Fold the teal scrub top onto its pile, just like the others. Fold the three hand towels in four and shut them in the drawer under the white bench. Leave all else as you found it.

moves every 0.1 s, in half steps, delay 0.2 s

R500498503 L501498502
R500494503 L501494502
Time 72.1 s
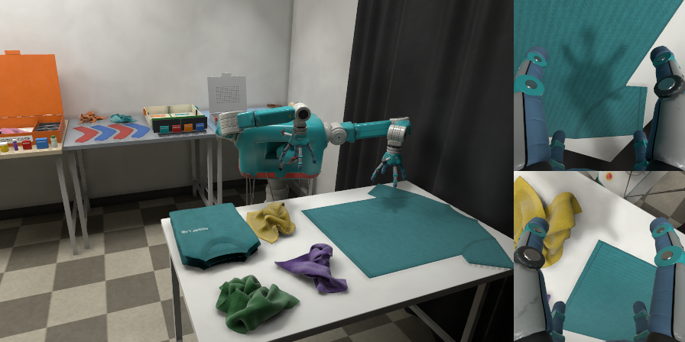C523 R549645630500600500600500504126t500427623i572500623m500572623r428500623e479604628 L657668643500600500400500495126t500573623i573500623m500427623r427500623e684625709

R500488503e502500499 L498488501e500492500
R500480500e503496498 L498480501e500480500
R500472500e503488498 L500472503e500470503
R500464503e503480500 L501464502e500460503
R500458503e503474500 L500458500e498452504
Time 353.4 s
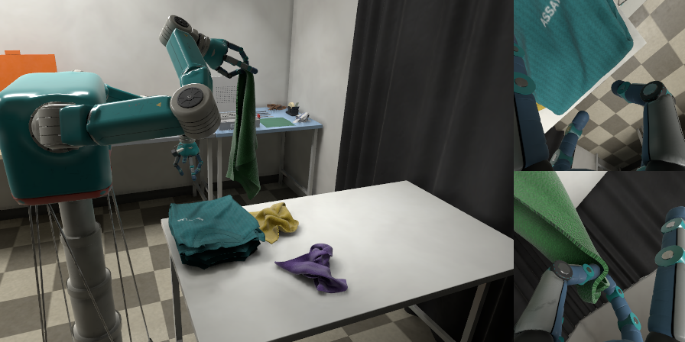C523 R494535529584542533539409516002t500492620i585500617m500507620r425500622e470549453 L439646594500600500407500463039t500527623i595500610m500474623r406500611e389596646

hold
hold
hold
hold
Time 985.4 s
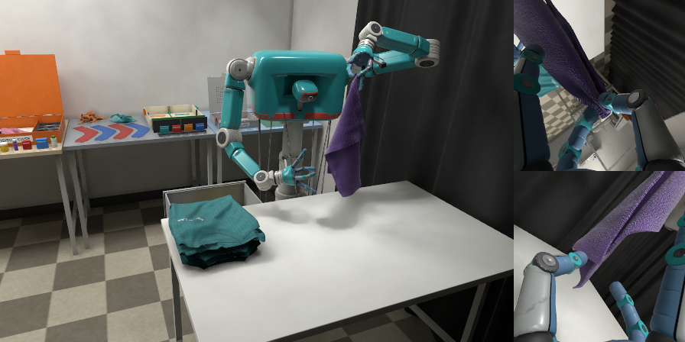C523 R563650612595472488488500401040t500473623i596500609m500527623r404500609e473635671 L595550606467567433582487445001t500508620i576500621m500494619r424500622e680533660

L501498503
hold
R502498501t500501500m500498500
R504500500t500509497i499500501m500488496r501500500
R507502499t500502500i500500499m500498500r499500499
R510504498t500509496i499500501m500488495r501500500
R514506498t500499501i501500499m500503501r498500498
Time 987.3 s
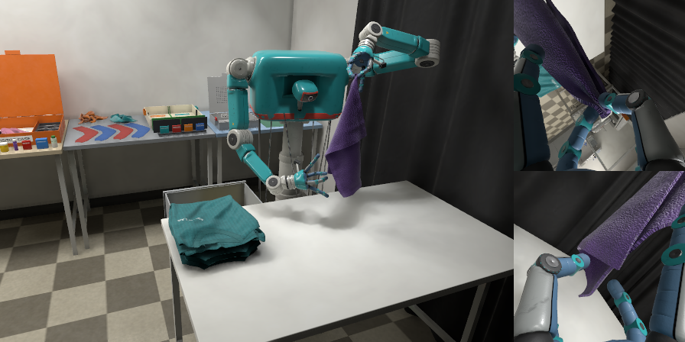C523 R577654610595472488487500401032t500477623i594500611m500522623r408500612e487634666 L595550606467567433582487445001t500508620i576500621m500494619r424500622e680533660

R521490506
R519488507
R513482506i502500498e496500498
R508476506
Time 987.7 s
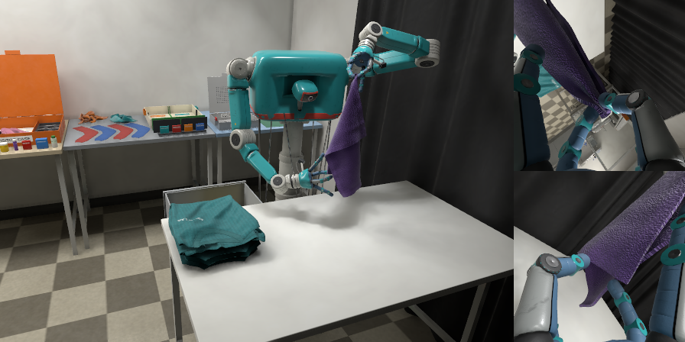C523 R581652611595472488487500401032t500477623i593500612m500522623r408500612e490633667 L595550606467567433582487445001t500508620i576500621m500494619r424500622e680533660

R503474504
R503476504i502500498
R501478503
R501480503i502500498
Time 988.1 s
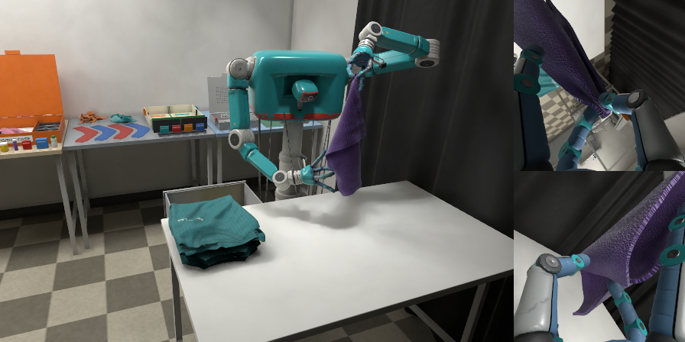C523 R583647612595472488488500401032t500477623i592500613m500522623r408500612e487634667 L595550606467567434582487445001t500508620i576500621m500494619r424500622e680533660

R499486502i502500498
R499490502
Ri503500497
R500496500
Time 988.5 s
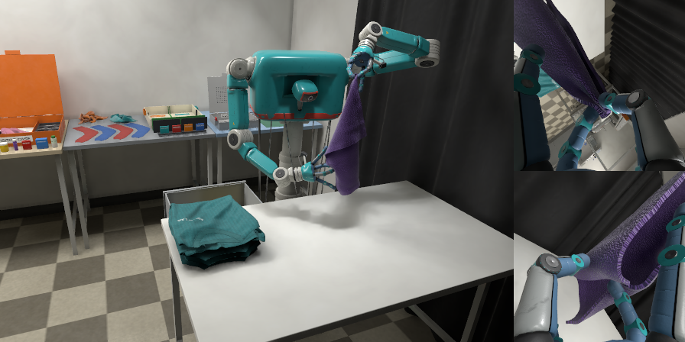C523 R583645612595472488487500401032t500477623i590500614m500522623r408500612e486634668 L595550606467567434582487445001t500508620i576500621m500494619r424500622e680533660

hold
hold
hold
hold
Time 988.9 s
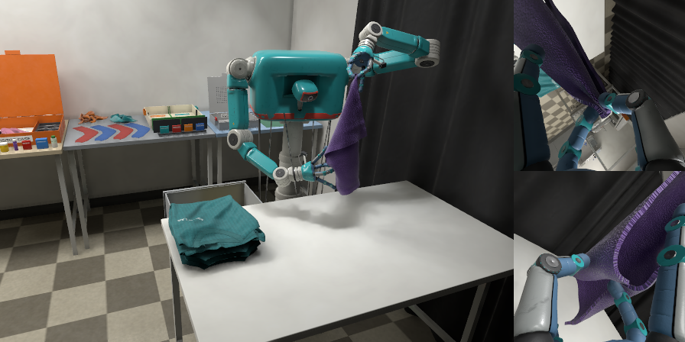C523 R583645612595472488487500401032t500477623i590500614m500522623r408500612e486634668 L595550606467567433582487445001t500508620i576500621m500494619r424500622e680533660

hold
hold
hold
hold
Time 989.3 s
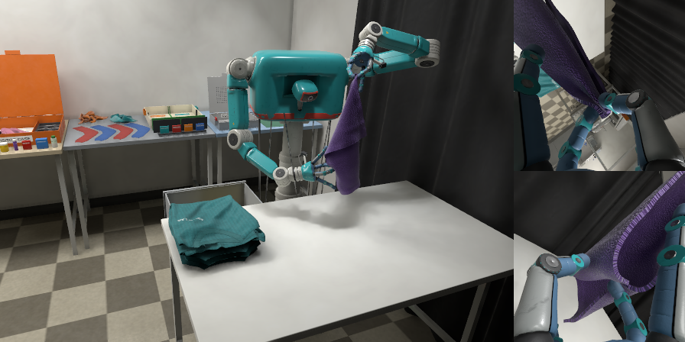C523 R583645612595472488487500401032t500477623i590500614m500522623r408500612e486634668 L595550606467567433582487445001t500508620i576500621m500494619r424500622e680533660

hold
hold
hold
hold
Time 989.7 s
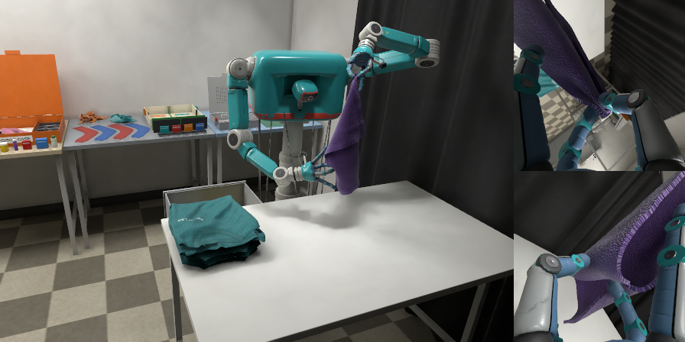C523 R583645612595472488487500401032t500477623i590500614m500522623r408500612e486634668 L595550606467567433582487445001t500508620i576500621m500494619r424500622e680533660

hold
hold
hold
hold
hold
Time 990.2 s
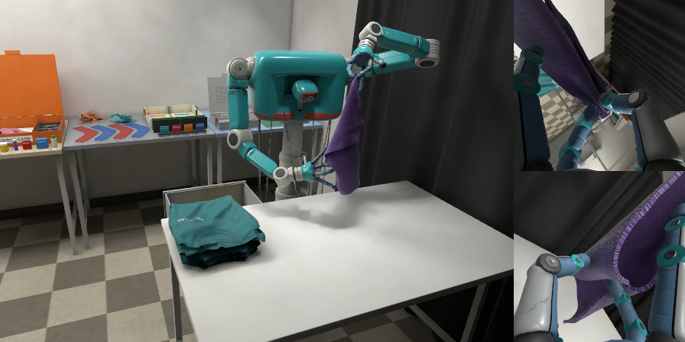C523 R583645612595472488487500401032t500477623i590500614m500522623r408500612e486634668 L595550606467567433582487445001t500508620i576500621m500494619r424500622e680533660

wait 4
R499500502t500496500m500504500
R499504502501500498500
R501508503499500497500m500504500
R502512501500500496500
R503516499500500496500
R503516499498500495500
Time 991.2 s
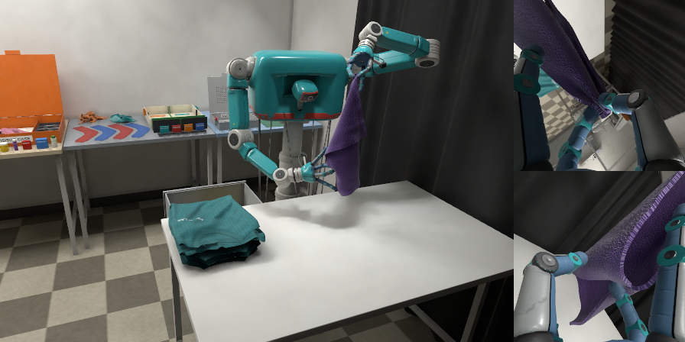C523 R583647612595470488487500401040t500473623i590500614m500526623r408500612e488634668 L595550606467567433582487445001t500508620i576500621m500494619r424500622e680533660

R502510501e503494481
Re484494474
Re478494473
R499498502e479492474
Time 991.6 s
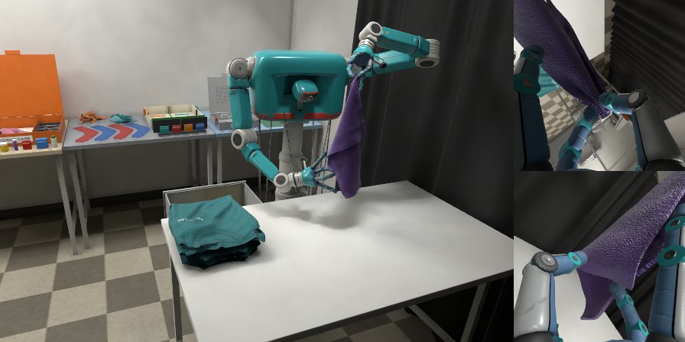C523 R583650612594468488487500401040t500473623i590500614m500527623r408500612e489633664 L595550606467567433582487445001t500508620i576500621m500494619r424500622e680533660

Re482492473
R502502501t500497500m500503500
R503510499500498496500
R505514494499498493500
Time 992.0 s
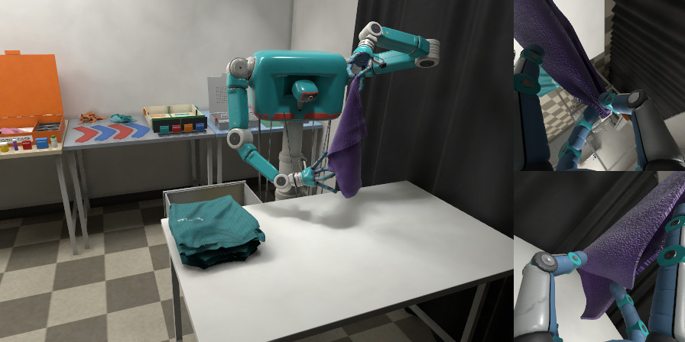C523 R583650612594468488487500401040t500473623i590500614m500527623r408500612e486631659 L595550606467567433582487445001t500508620i576500621m500494619r424500622e680533660

R509514491499500493500
R510510489499500493500
R510506489499500493500
R508504493
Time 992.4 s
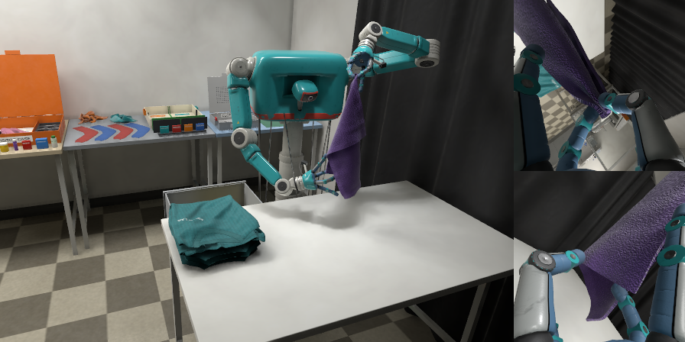C523 R585653610592463489488500401046t500470623i590500614m500529623r408500612e495629656 L595550606467567433583487445001t500508620i576500621m500494619r424500622e680533660

R506502496
R504500497501500498500
hold
hold
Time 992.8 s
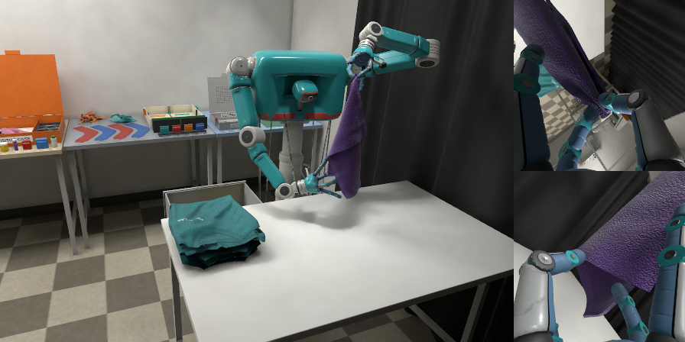C523 R586654608591461489488500401046t500470623i590500614m500529623r408500612e502626653 L595550606467567433582487445001t500508620i576500621m500494619r424500622e680533660

hold
hold
hold
hold
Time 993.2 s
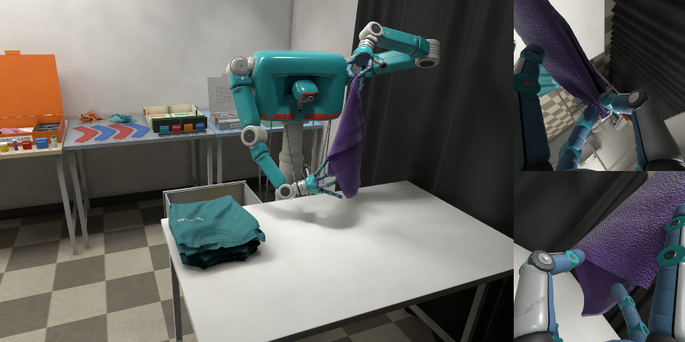C523 R586654608591460489488500401046t500470623i590500614m500530623r408500612e502626653 L595550606467567434582487445001t500508620i576500621m500494619r424500622e680533660

hold
hold
hold
hold
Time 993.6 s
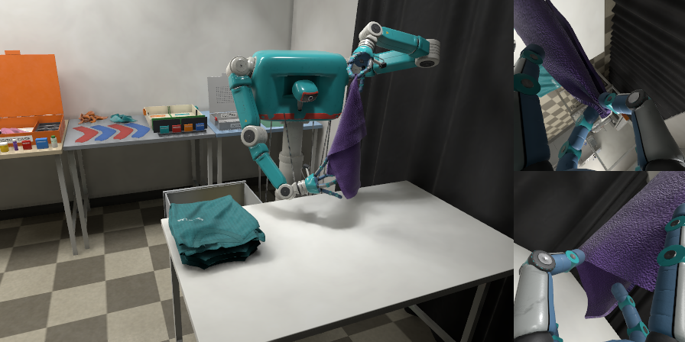C523 R586654608591460489488500401046t500470623i590500614m500529623r408500612e502626653 L595550606467567434582487445001t500508620i576500621m500494619r424500622e680533660

hold
hold
hold
hold
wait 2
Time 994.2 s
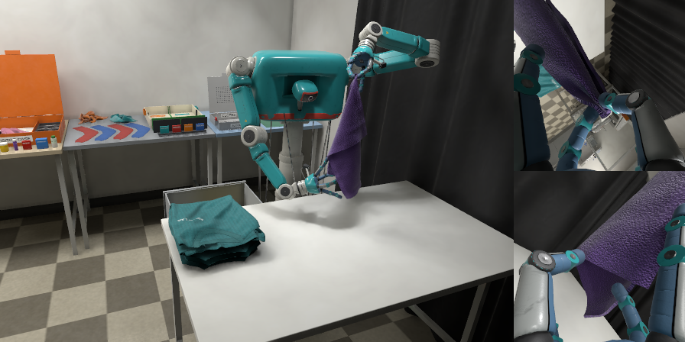C523 R586654608591460489488500401046t500470623i590500614m500529623r408500612e502626653 L595550606467567434582487445001t500508620i576500621m500494619r424500622e680533660

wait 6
R499494502
R499492502e496508513
R498490504e492510516
R498486504e486510515
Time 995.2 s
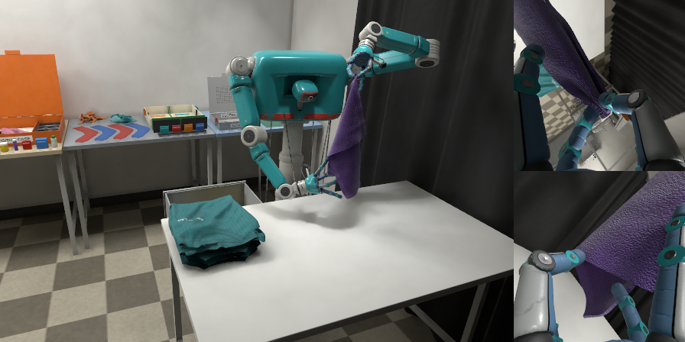C523 R586654608591460489488500401046t500470623i590500614m500530623r408500612e502626654 L595550606467567434582487445001t500508620i576500621m500494619r424500622e680533660

R497482501499500502500e481510515
R497480501e481510515
R496480503e483510516 L499498502
R496480503e486510515
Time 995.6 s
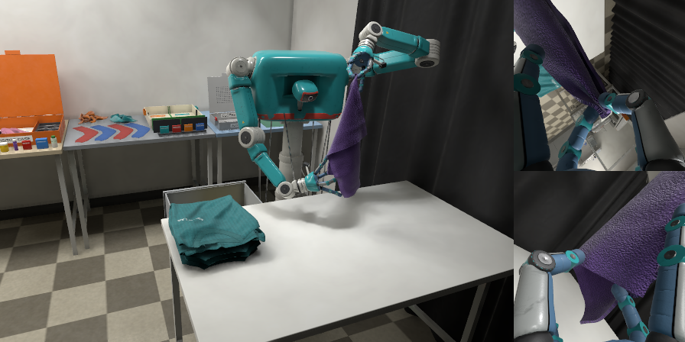C523 R586651608591461489488500401046t500470623i590500614m500530623r408500612e498629657 L595550606467567433582487445001t500508620i576500621m500494619r424500622e680533660

R497480501e488508516
R497480501e488506514
R496482503e491506513
R498484504499500502500e494504513
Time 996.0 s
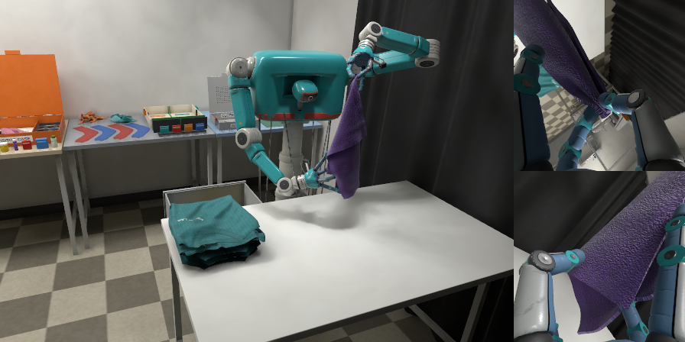C523 R586648608591461489488500401046t500470623i590500614m500530623r408500612e495631661 L595550606467567434582487445001t500508620i576500621m500494619r424500622e680533660

R499486502e497504510
Re500504509
R499494502
hold
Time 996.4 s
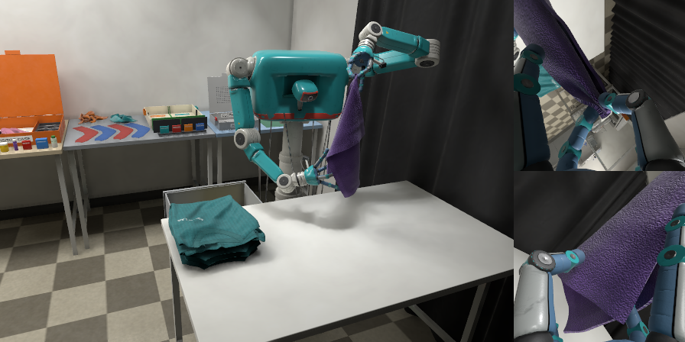C523 R585645608592462489488499401046t500470623i590500614m500530623r408500612e494632663 L595550606467567433582487445001t500508620i576500621m500494619r424500622e680533660

hold
hold
hold
hold
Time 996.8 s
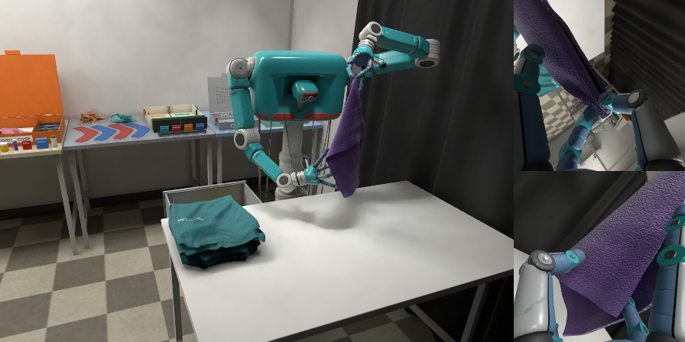C523 R585645608592462489488500401046t500470623i590500614m500530623r408500612e494632663 L595550606467567433582487445001t500508620i576500621m500494619r424500622e680533660

hold
hold
hold
hold
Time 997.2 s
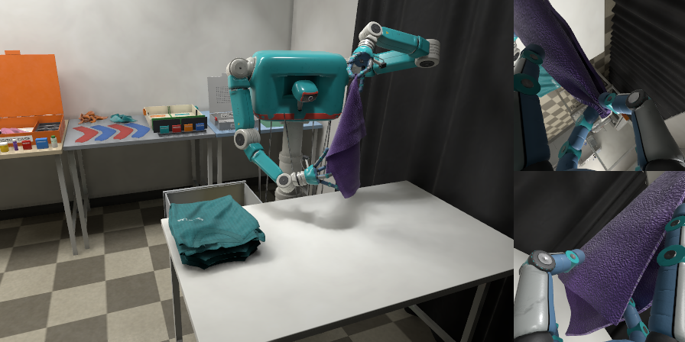C523 R585645608592462489488500401046t500470623i590500614m500530623r408500612e494632663 L595550606467567433582487445001t500508620i576500621m500494619r424500622e680533660

hold
hold
hold
hold
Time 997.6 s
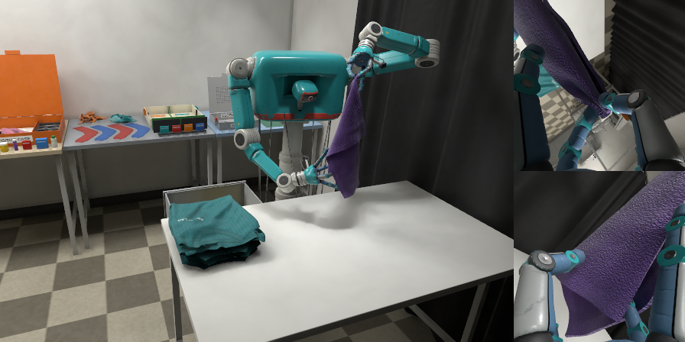C523 R585645608592462489488500401046t500470623i590500614m500530623r408500612e494632663 L595550606467567434582487445001t500508620i576500621m500494619r424500622e680533660

hold
hold
hold
hold
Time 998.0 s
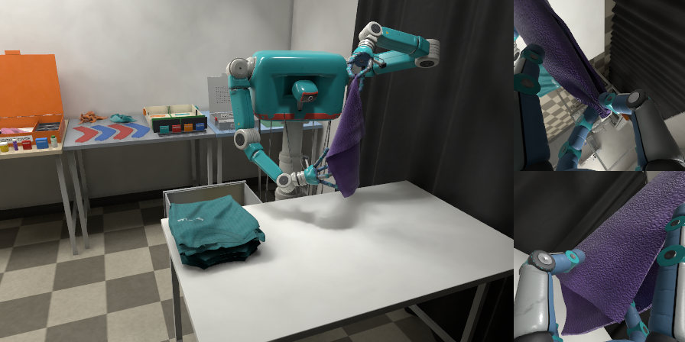C523 R585645608592462489488500401046t500470623i590500614m500530623r408500612e494632663 L595550606467567433582487445001t500508620i576500621m500494619r424500622e680533660

hold
hold
hold
hold
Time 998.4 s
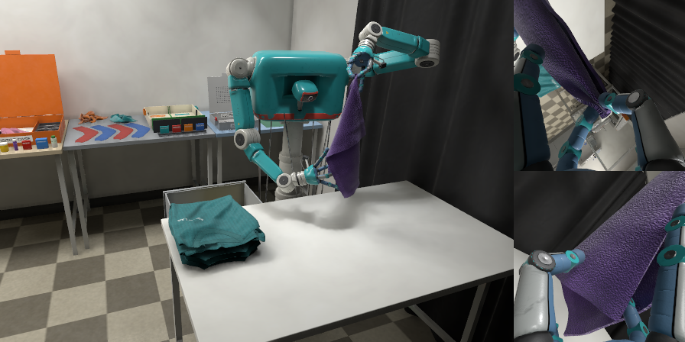C523 R585645608592462489488500401046t500470623i590500614m500530623r408500612e494632663 L595550606467567433582487445001t500508620i576500621m500494619r424500622e680533660

hold
hold
hold
hold
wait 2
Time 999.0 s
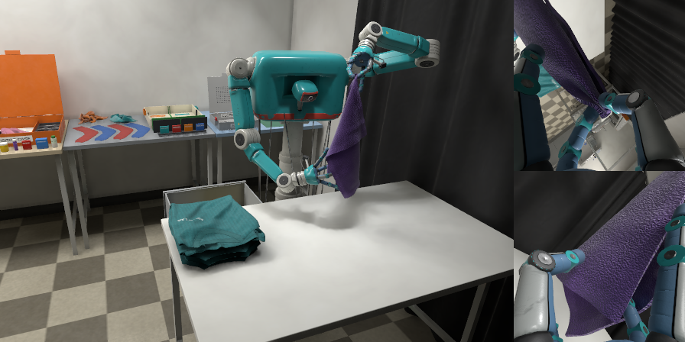C523 R585645608592462489488500401046t500470623i590500614m500530623r408500612e494632663 L595550606467567433582487445001t500508620i576500621m500494619r424500622e680533660

hold
hold
hold
hold
hold
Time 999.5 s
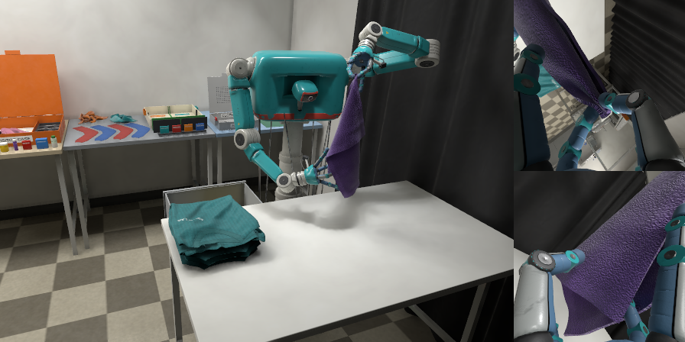C523 R585645608592462489488500401046t500470623i590500614m500530623r408500612e494632663 L595550606467567433582487445001t500508620i576500621m500494619r424500622e680533660

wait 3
R496498498t500501500i506500495m500497499
R491500496t500507498i505500496m500489496r497500498
R488502496t500504500i506500495m500495500r496500496
R488502496t500504501m500497501
R490502497t500502501m500499502e504500504
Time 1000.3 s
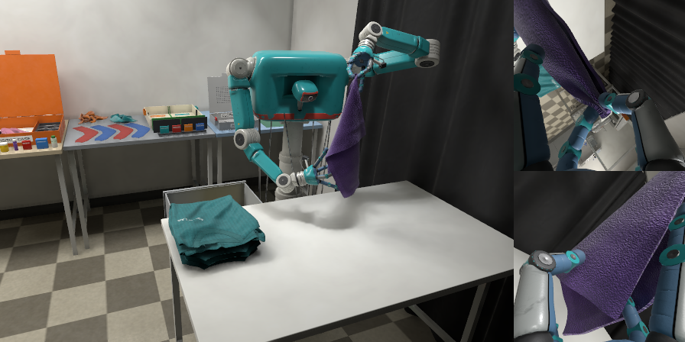C523 R584645608592462489488500401037t500474622i593500611m500524622r407500612e494632663 L595550606467567433582487445001t500508620i576500621m500494619r424500622e680533660

R490502497t500501500m500499500e506500505
R494500499t500507497i499500501m500489496r501500501
Rt500502500i500500499m500499500r499500500
Rt500504499i499500500m500494498r501500501
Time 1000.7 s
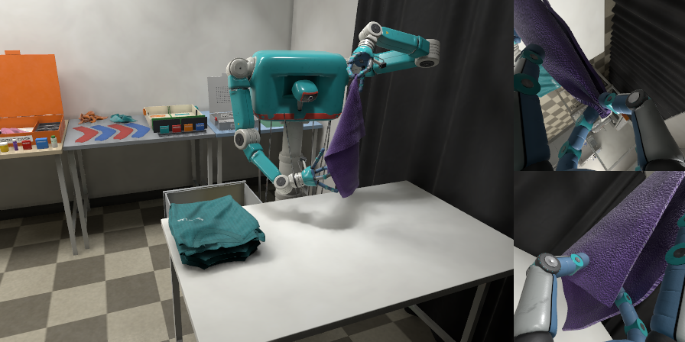C523 R582646607592462489488500401033t500476623i596500609m500523623r404500609e494632663 L595550606467567433582487445001t500508620i576500621m500494619r424500622e680533660

Rt500499502i501500499m500501502r499500499
Rt500503499i502500498m500495498r501500500
Rt500510495i500500499m500485493r504500503
Rt500502500i503500498m500498500r499500500
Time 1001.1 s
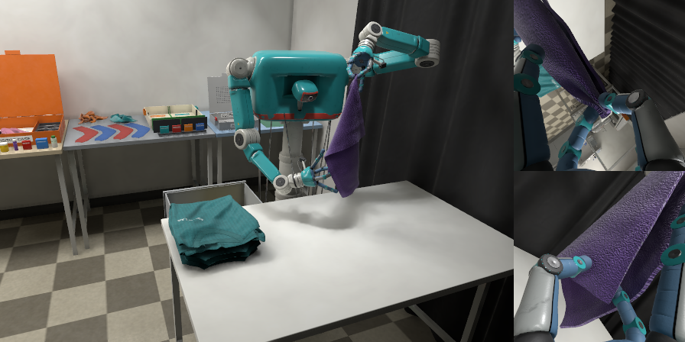C523 R582646607592462489488500401025t500480623i594500611m500518622r405500609e494632663 L595550606467567434582487445001t500508620i576500621m500494619r424500622e680533660

Rt500505499i501500499m500494498r500500501
Rt500495503i504500496m500507504r498500498
Rt500505498i502500498m500493497r502500502
Rt500512494i499500501m500484491r504500503
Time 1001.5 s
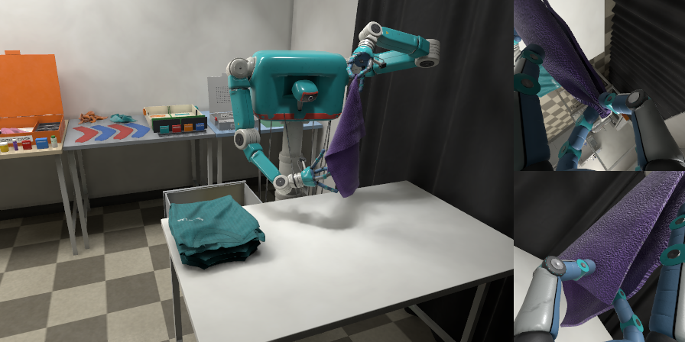C523 R582646607592462489488500401013t500485621i592500612m500511620r404500609e494632663 L595550606467567434582487445001t500508620i576500621m500494619r424500622e680533660

Rt500519489i497500503m500474482r505500504
Ri496500503m500480486r506500504
Rt500514491i495500503m500480485r505500504
Ri496500503r506500504
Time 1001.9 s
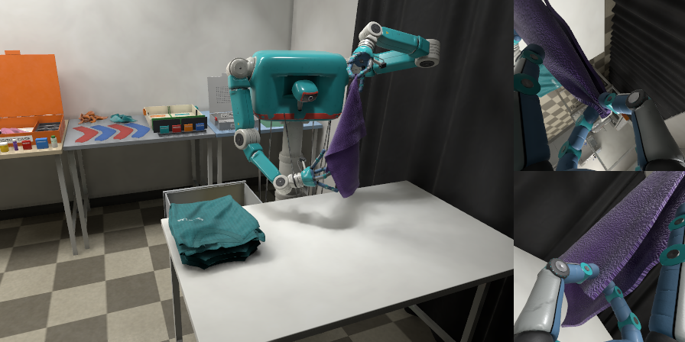C523 R582646607592462489488500401000t500491618i590500614m500505617r409500613e494632663 L595550606467567434582487445001t500508620i576500621m500494619r424500622e680533660

Ri495500503r506500504
Rt500515490i494500503m500479484
Ri497500502r505500503
Ri496500502r504500502
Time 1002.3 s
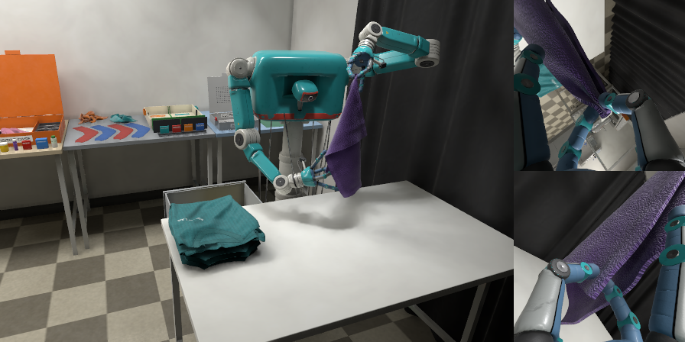C523 R582646607592462489488500401000t500491619i583500618m500504617r416500618e494632663 L595550606467567433582487445001t500508620i576500621m500494619r424500622e680533660

Rt500516490i496500502
Ri497500501m500479483r503500501
Ri497500501m500478483r503500501
Rt500516489i497500501r503500501
